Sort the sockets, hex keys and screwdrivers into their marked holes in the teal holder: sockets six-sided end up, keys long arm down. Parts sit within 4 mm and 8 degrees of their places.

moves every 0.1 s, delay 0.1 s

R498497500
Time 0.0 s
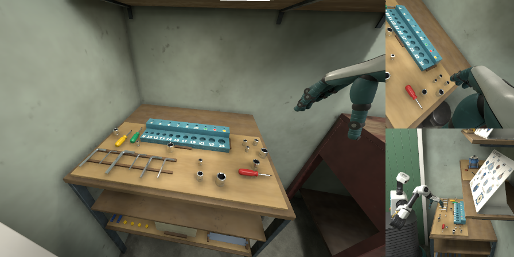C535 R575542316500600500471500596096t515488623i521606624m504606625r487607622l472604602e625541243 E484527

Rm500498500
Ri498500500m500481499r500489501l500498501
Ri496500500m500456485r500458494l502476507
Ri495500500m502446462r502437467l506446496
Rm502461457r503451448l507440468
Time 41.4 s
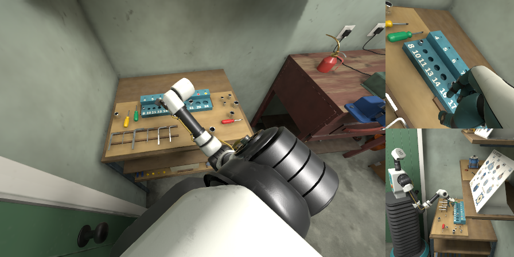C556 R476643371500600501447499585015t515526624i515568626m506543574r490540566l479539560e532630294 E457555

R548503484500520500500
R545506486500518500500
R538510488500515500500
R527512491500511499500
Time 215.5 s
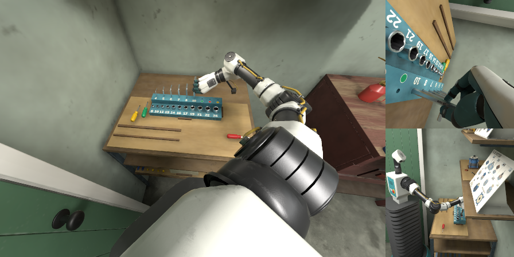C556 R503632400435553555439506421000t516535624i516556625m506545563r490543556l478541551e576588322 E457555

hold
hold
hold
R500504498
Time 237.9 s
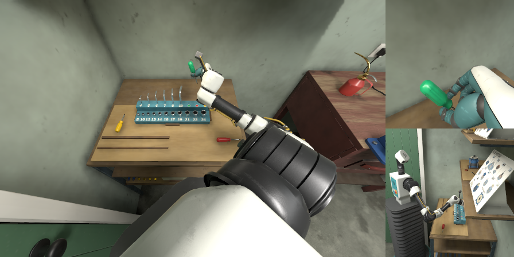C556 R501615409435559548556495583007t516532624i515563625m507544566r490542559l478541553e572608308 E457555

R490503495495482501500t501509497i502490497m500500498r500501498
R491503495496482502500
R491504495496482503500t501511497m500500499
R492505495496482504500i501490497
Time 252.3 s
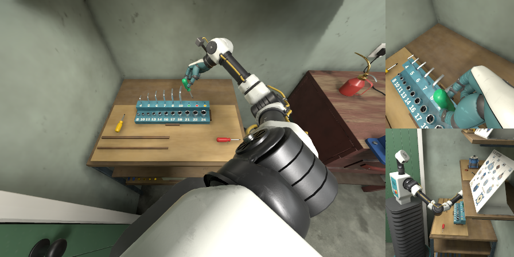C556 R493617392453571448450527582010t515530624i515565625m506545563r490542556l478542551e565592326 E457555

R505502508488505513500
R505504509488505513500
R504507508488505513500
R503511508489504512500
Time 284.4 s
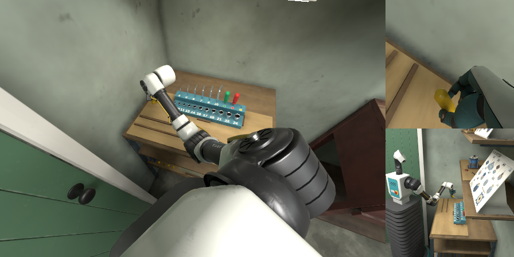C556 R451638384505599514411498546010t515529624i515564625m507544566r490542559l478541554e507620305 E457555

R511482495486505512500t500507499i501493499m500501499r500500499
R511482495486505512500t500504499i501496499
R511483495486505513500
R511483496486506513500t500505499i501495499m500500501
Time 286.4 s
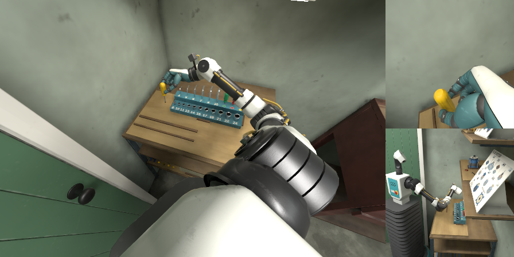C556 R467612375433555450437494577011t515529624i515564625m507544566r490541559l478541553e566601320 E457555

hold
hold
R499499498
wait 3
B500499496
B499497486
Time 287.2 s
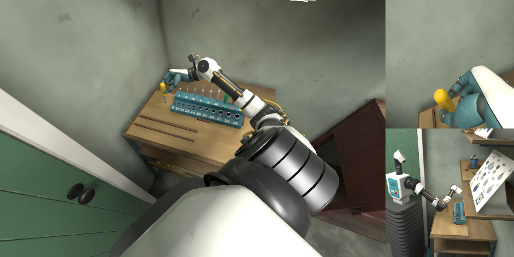C556 R467612375433555450437494577011t515529624i515564625m507544566r490541559l478541553e566601320 E457555

B497495471
R501498498 B495493457
B494490445
B493488436
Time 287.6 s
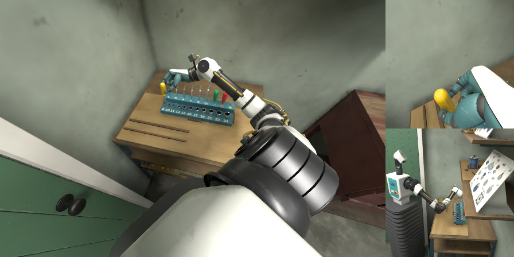C556 R467612375433555450437494577011t515529624i515564625m507544566r490541559l478541553e565601321 E457555

B493487430
B493487428
B493488429
B493489434
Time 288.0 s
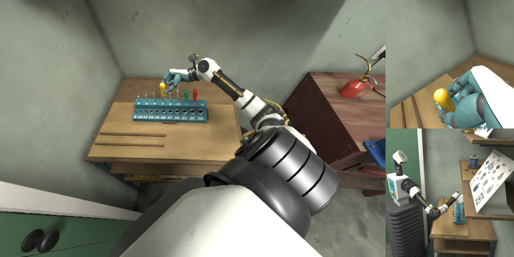C556 R466612375433555450437494577011t515529624i515564625m507544566r490541559l478541553e563601321 E457555

B494490443
B495491455
B497494468
B498497482
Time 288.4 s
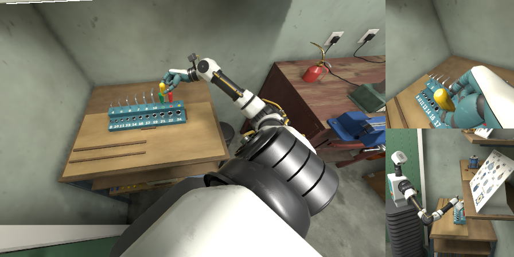C556 R466612375433555450437494577011t515529624i515564625m507544566r490541559l478541553e564601320 E457555

hold
hold
hold
hold
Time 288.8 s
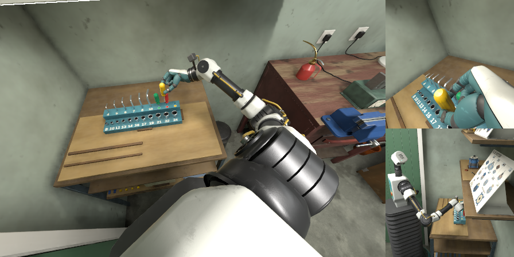C556 R466612375433555450437494577011t515529624i515564625m507544566r490541559l478541553e566601320 E457555

hold
hold
hold
hold
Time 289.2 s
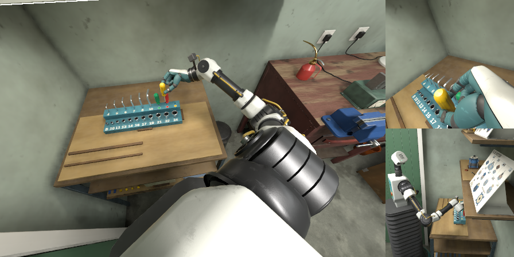C556 R466612375433555450437494577011t515529624i515564625m507544566r490541559l478541553e566601320 E457555

hold
R504500505498501503500
R510503512496502506500
R516507519493504508500
R519510523491505511500
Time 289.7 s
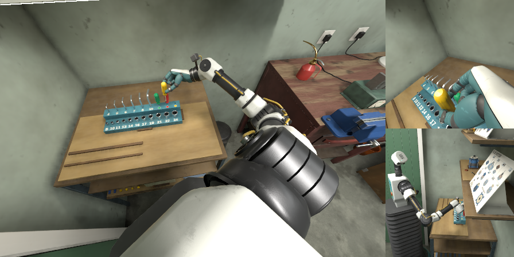C556 R468613378430551449438494578011t515529624i515564625m507544566r490541559l478541553e567600320 E457555

R521513526490505512500
R522516527490505513500
R519519523491504511500
R515521518493503509500
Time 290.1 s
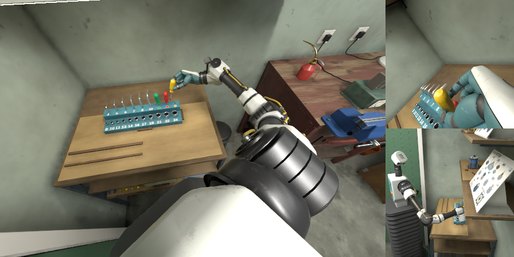C556 R477618389420530449445495583011t515529624i515564625m507544566r490541559l478541553e565599321 E457555

R508519509496502505500
R503515503498501502500
R500507499
hold
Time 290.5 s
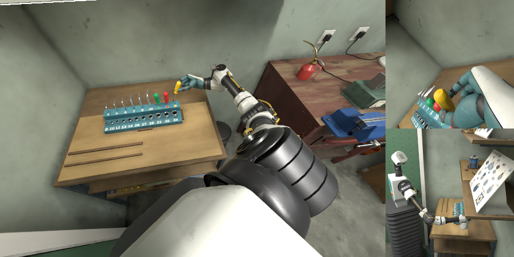C556 R481626394416519450448497585011t515529624i515564625m507544566r490541559l478541553e558602323 E457555

hold
hold
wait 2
R500497499
hold
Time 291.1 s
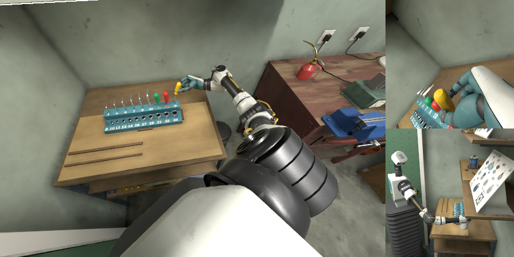C556 R481627394416519449448497585011t515529624i515564625m507544566r490541559l478541553e557602323 E457555

hold
hold
R500500497
R500502497
R501503498
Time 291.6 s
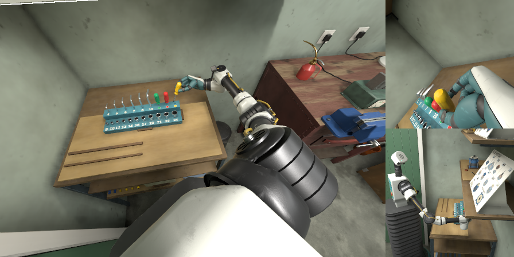C556 R481628394416519449448497585011t515529624i515564625m507544566r490541559l478541553e557602323 E457555

R502502499501501501500
hold
R501499499500500500500
hold
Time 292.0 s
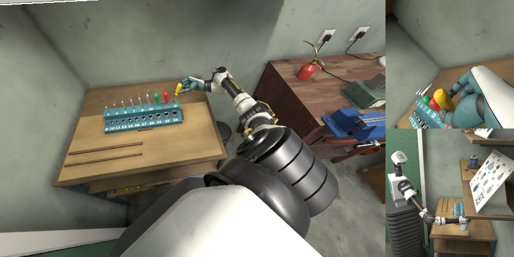C556 R482629395415519450449496586011t515529624i515564625m507544566r490541559l478541553e557602323 E457555

R499498498
hold
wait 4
R501499498
R502500498
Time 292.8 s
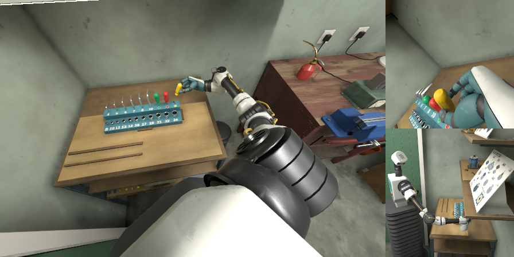C556 R482629395416519450448496586011t515529624i515564625m507544566r490541559l478541553e557602323 E457555

R503501498
R503501499
R502501500
R501500499500500498500
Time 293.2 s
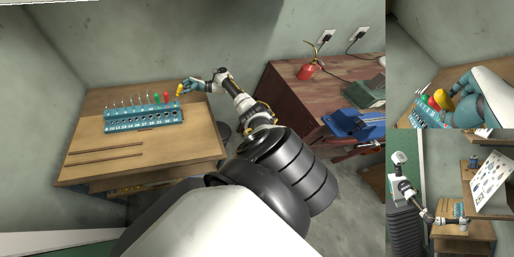C556 R483630395416519450448496586011t515529624i515564625m507544566r490541559l478541553e557602323 E457555

R496497497503500493500
R492494495506500488500
R488493493507500485500
R487494492507500485500
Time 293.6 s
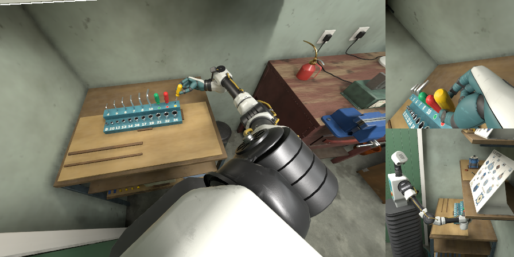C556 R482630394418529451448498585011t515529624i515564625m507544566r490541559l478541553e559602322 E457555

R491495495505500491500
hold
hold
hold
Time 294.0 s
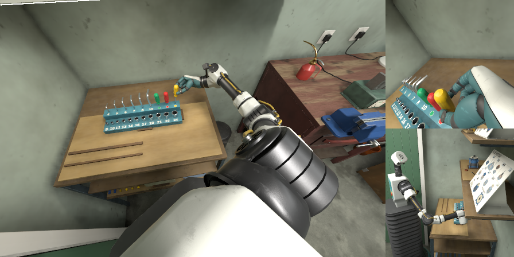C556 R478630393423543453448499585011t515529624i515564625m507544566r490541559l478541553e561603321 E457555

R500498498
hold
R496498496502500496500
R490498493505500490500
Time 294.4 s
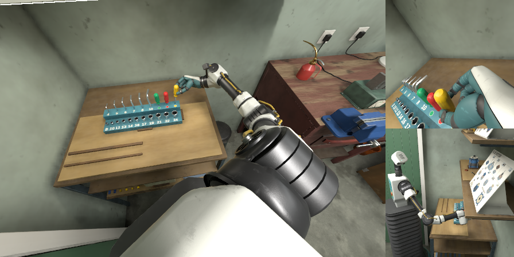C556 R478630393423543453448499585011t515529624i515564625m507544566r490541559l478541553e561603321 E457555

R489499493505500489500
R493501496
R497506498501500498500
R499511499
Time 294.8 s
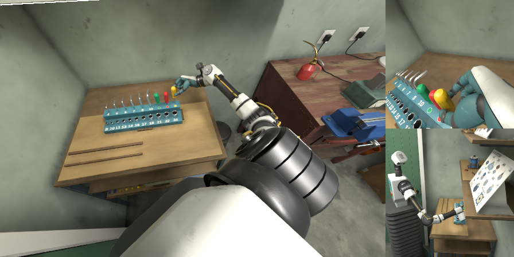C556 R475631391429554456448500585011t515529624i515564625m507544566r490541559l478541553e560605320 E457555

R500513499
R500513499
R499509498
R499504498
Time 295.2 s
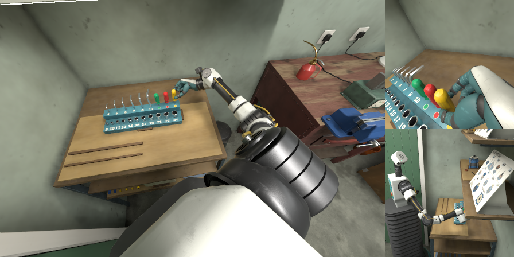C556 R475637391429555456448500585011t515529624i515564625m507544566r490541559l478541553e558607319 E457555

hold
hold
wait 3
R500498500
hold
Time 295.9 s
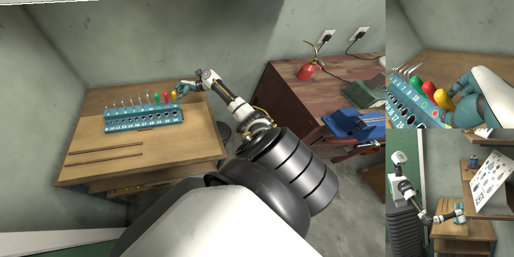C556 R475638391429555456448500585011t515529624i515564625m507544566r490541559l478541553e557607319 E457555

R500498499
R500498498
hold
Rt500504499i500497500
Rt500501500i500499500
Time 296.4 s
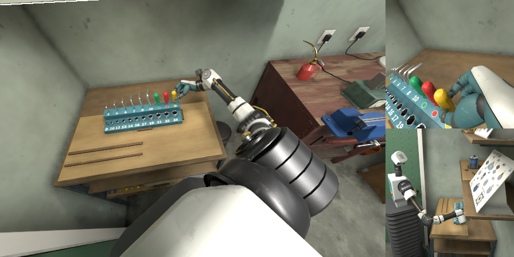C556 R475638391429555456448500585011t515529624i515564625m507544566r490541559l478541553e557607319 E457555

Rt500499500i500501500
Rt500496500i500503500
Rt500495500i500505500
Rt500493500i500506500m500500502r500500502l500499502
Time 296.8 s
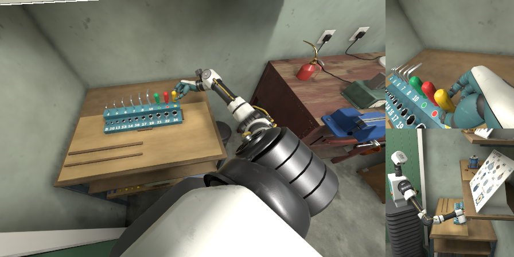C556 R475638391429555456448500585015t515527624i515567625m507545566r490541559l478541553e557607319 E457555

Rr500499505l500499504
Rm499500505
Ri500501500m499499505r500499503l501499504
Rm500499505r500500502l501500502
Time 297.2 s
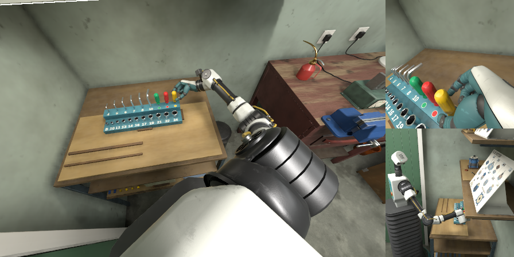C556 R475638391429555456448500585023t515521624i515572625m506544570r490540564l478539557e557607319 E457555

R501497499m500500502r500500502
R505494502m500500501l500500501
R511490505m500500501
R515485506
